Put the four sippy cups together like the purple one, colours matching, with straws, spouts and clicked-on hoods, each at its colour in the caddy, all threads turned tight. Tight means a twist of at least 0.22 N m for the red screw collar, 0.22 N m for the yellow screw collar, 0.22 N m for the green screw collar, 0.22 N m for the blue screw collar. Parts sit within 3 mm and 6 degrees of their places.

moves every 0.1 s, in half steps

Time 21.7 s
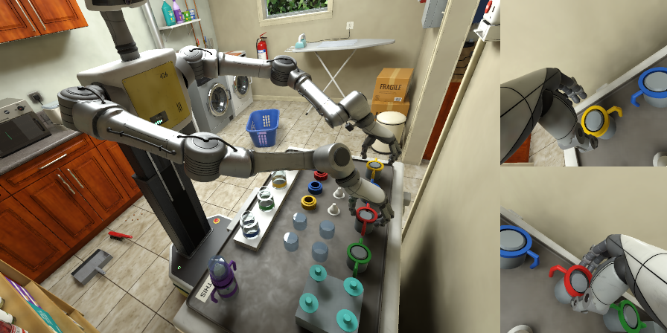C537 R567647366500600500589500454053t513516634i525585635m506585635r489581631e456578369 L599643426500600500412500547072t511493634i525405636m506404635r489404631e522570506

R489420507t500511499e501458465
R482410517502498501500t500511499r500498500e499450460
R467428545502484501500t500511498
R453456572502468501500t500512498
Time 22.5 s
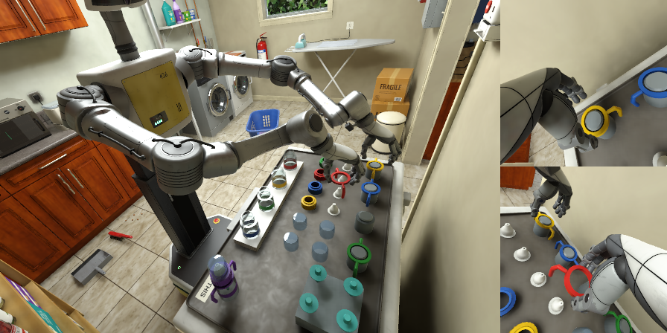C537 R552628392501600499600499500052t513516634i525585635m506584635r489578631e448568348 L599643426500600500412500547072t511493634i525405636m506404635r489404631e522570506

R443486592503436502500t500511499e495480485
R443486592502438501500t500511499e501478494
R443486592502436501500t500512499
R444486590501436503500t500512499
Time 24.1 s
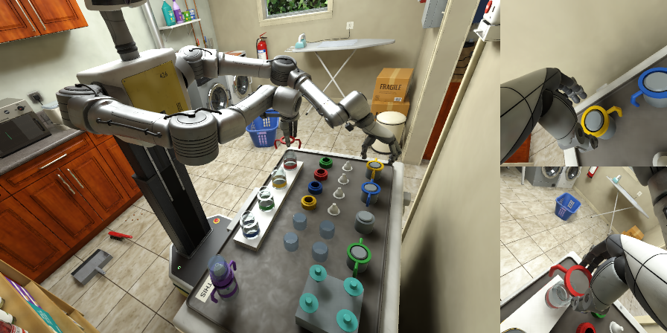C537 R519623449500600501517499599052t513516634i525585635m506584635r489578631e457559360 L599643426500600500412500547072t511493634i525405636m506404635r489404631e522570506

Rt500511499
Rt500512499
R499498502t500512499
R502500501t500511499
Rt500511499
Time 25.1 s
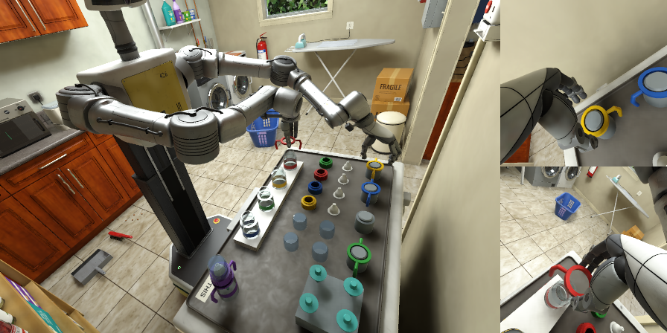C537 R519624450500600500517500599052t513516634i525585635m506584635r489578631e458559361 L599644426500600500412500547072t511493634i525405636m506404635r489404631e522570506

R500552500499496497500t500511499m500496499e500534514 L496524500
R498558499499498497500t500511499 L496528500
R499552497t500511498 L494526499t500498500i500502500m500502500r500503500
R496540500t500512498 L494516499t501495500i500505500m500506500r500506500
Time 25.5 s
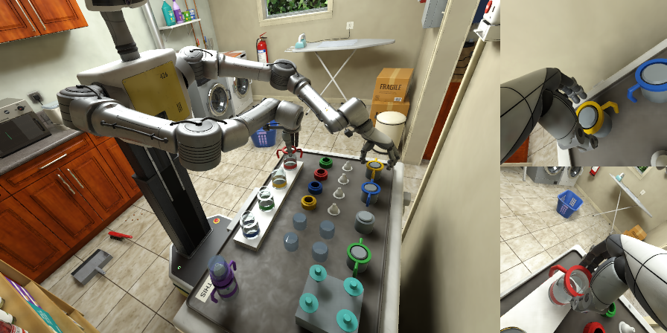C537 R520636450501600500516500599052t513516634i525585635m506584635r489578631e457566363 L599650426500600500412500547070t512492634i525406636m506406635r489406631e521574504

R496530500t500508499i500495499m500498499 L494506501t501492500i500508500m500509500r500509500
R496528500t500502500i500499500m500499500 L497500501t502490500i500510500m500510500r500510500
R497524498t500499500i500501500m500501500 Lt500499500i500501500m500501500r500505500
R497514498r500501500 Lt500495500i500502500m500501500r500504500
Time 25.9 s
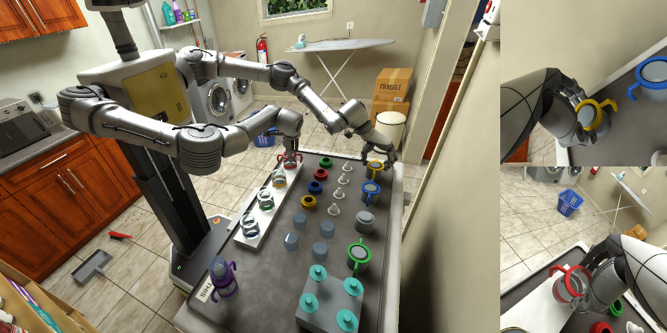C537 R520642450501600500516500599055t513515634i525586635m506585635r489578631e457570364 L599650426500600500411500547056t513485634i525413636m506413635r489416631e520575504

Rt500499500i500501500m500501500r500502500 Lt500490499i500504499m500501499
Rt500499500i500501500m500501500 Lt501488498i500507499m500504499r500502500
Rt499496500i500504500m500504500r500504500 Lt500489498i499508499m500505499r500502500
Rt499494500i500507500m500508500r500510500 L496496500t500489499r500503500
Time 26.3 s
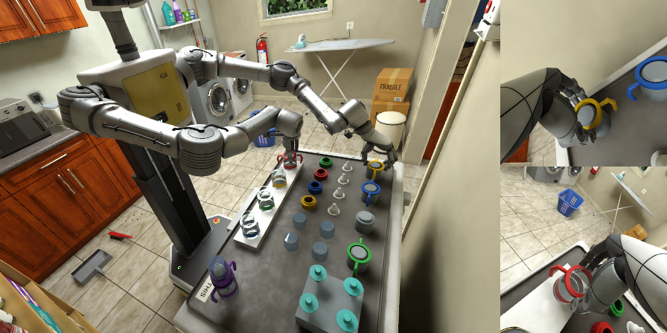C537 R520642450501600500516500599060t512512634i525589635m506588635r489582631e457570364 L599650426500600500412500547052t513483634i525414635m506414635r489418631e520575504

Rt499492500i500509500m500510500r500516500 Lt500489499
Rt499494500m500508500r500514500 Lt500489499
R497490501 Lt500489499
R497466501r500502500 Lt500489499
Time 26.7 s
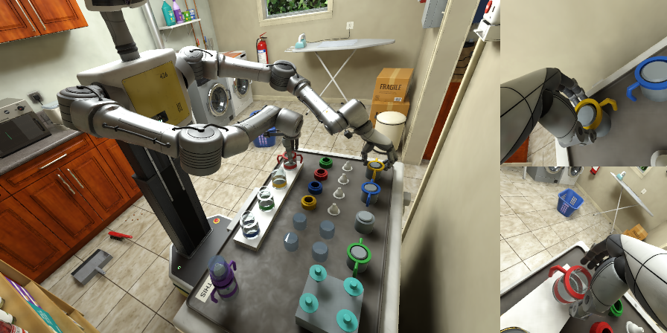C537 R520641450501600500516500599076t511505634i525597635m506597635r489598631e457570364 L599650426500600500412500547052t513483634i525414635m506415635r489420631e520575504

R500446488500504500500 L496488500t500489499m500504500
R509446456500514500500e492464464 L496462500t500489499
R516458425500528500500e484470450 L491434499t500489499
R521480405500540500500e471480437 L479412499t500489498
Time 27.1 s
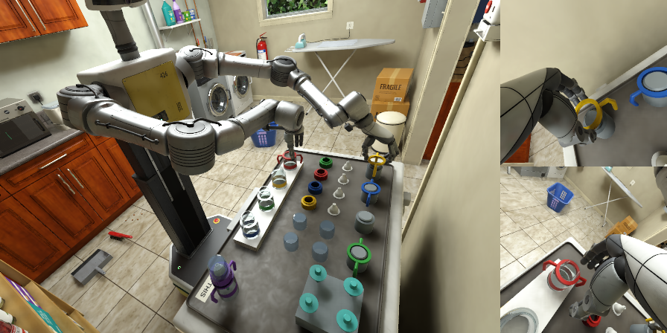C537 R523631439501600499529500596076t511505634i525597635m506597635r489598631e455563357 L598641426500600500411500546052t513483634i525414635m506415635r489420631e521571506

R523500399500548500500t500502500i500498500m500498500r500498500 L456412499500504500500t500489498
R527506396501550498500t500504500i499497500m500499500 L424436497500514500500t500489498
R527504396501550498500t500500499i500499500r500500499 L396464497502526501500t500489499e497476554
R527506396500550500500t500501500m500499500r500499500 L384480497501538503500t500489499e495476553
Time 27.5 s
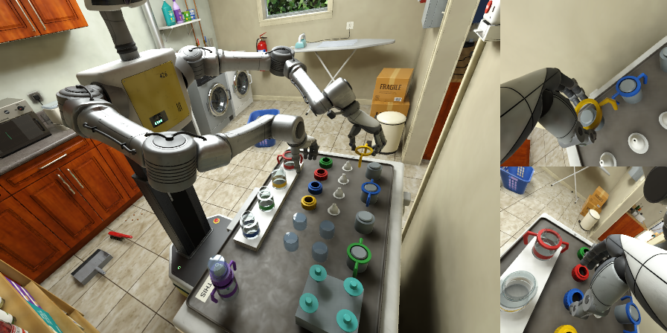C537 R529633417501600500562500579073t511507634i525595635m506596635r489596631e447562344 L582630425501600500418501557052t513483634i525414635m506415636r489420631e522563518

R527508396500550500500t500499500 L383484495501546503500t500489499e495478546
R525512395500552500500 L381486494501548503500t500489499e494480541
R526512394499552497500 L381486494501548503500t500489499e493476538
R526512394499550497500 L381486494501550503500t500489499
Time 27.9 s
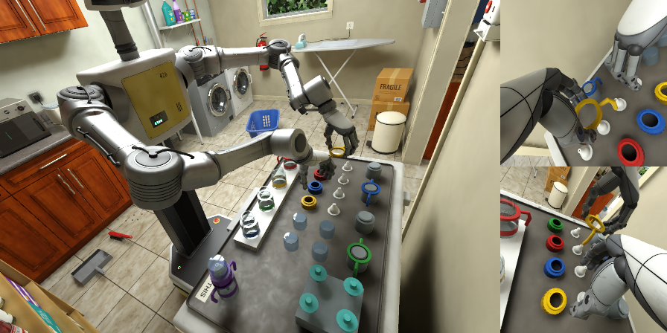C537 R535635395501600500586499551073t511506634i525595635m506595635r489595631e440566336 L558627424501600500442500581052t513483634i525414635m506415636r489420631e520558529

R527512396500550500500r500501500 L381486494501550503500t500489498
R527512396500550500500 L382484493501548503500t499489498
R527512396498552499500 L383486495501548503500t499489498
R527512396498552499500 L381490494501550503500t499489499i500507500
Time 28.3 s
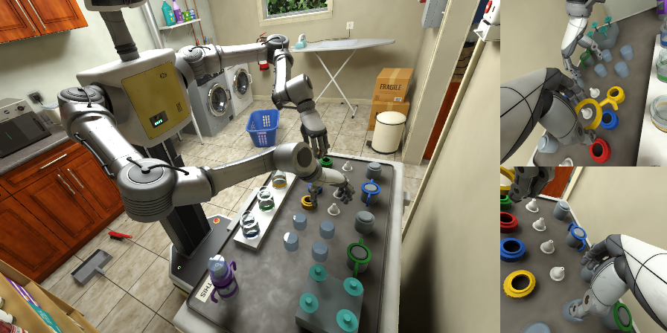C537 R541638373500600500599500516073t511506634i525595635m506595635r489596631e435571333 L534624423501600500474500596052t513483634i525414635m506415636r489420631e519554534

R527512396498550499500 L381492494501550503500t499489499e503478495
R528512398498550499500 L381494494499548502500t499489499e505480489
R528512398498550499500 L388498494499546502500t499489499
R528512398498552499500 L404500495501540503500t499489499
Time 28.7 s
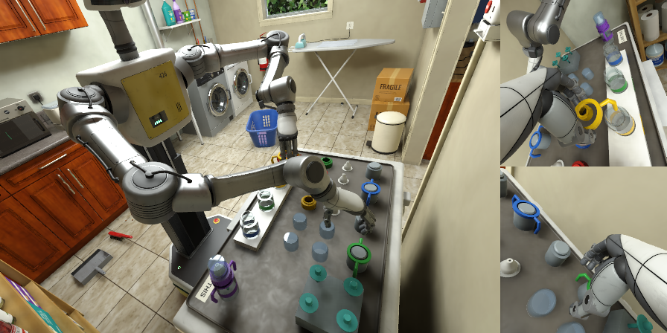C537 R546641354500600500599500484073t511506634i525595635m506595635r489596631e435575335 L513623423501600499503501600052t513483634i525414636m506415636r489420631e519551534

R525512403498550499500 L432500496502530501500t499489498
R520508423498540499500e529504532 L463500498502516501500t499489498
R512504446498530499500 Lt499489498
R506500475498516499500 Lt499489499i499507499
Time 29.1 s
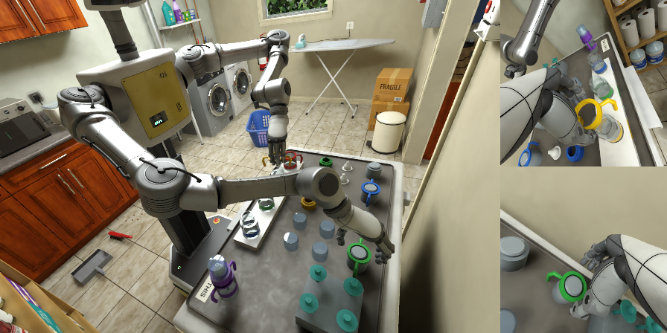C537 R551643336500600500589500454073t511506634i525595635m506595635r489596631e439576340 L505623422500600500517500599052t513483634i525414636m506415636r489420631e520550531

Lt499489499
Lt499489499
Lt499489498
R497498501 L497498498t499489498
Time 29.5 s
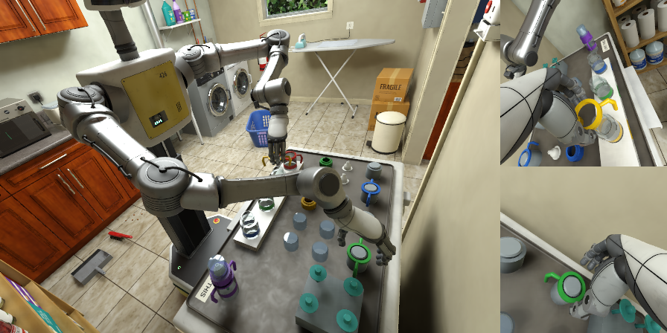C537 R551643336500600499588500453073t511506634i525595635m506595635r489596631e440576340 L505623422500600500517500599052t513483634i525414635m506415636r489420631e520550531

Lt499489498
Lt499489499
Lt499489499
Lt499489499
L497500498t499488499
Lt499489499
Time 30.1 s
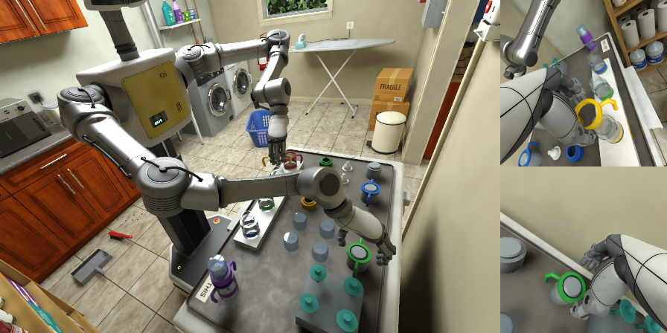C537 R551643336500600499588500453073t511506634i525595635m506595635r489596631e440576340 L505623422500600500517500599052t513483634i525414635m506415636r489420631e520550531

R496498500 L497500501t499489498
R496508500 L497518501498502499500t499489498
R494520501502500501500 L498544503498504499500t499489498
R496528502 L498558503t499489499
